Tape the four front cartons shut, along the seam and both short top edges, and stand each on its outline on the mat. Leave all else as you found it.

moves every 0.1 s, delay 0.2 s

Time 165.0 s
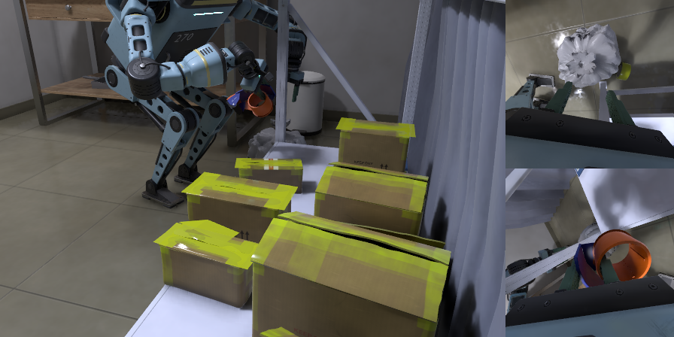C523 R512590624539571558461570441033e420564564 L541616708490599512575516436064e542544776

L544504485502501501500
L534512482
L519523478501500500500
L507533474
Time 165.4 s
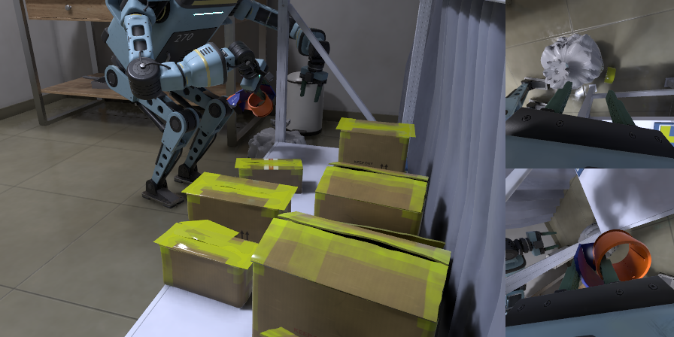C523 R512590624539571558461570441033e420564564 L563616702487598515574520435064e547546766

L496541471
L492542471e497520466
L494527482
L498509494
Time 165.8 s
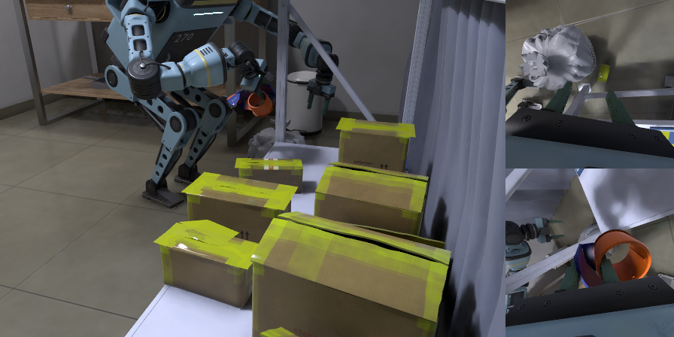C523 R512590624539571558461570441033e420564564 L568629691486598516573521436064e548554751

L499501500
hold
hold
hold
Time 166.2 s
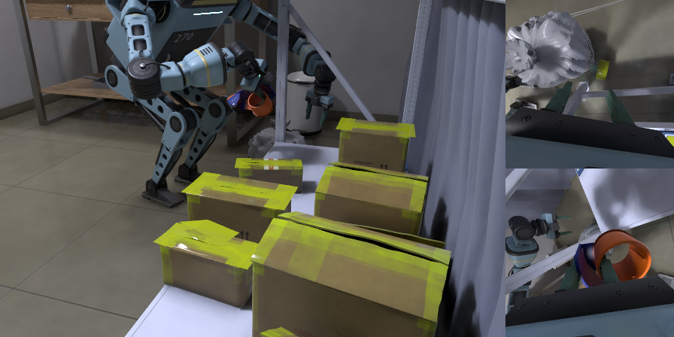C523 R512590624539571558461570441033e420564564 L566636686486598516574521436064e547557746

R500502500 L500503500e499506500
R500509500e501514502 L499509500501500500500e497519501
R500517500e501526502 L499518500e496531501
R500523500e501531502 L500524500e495536502
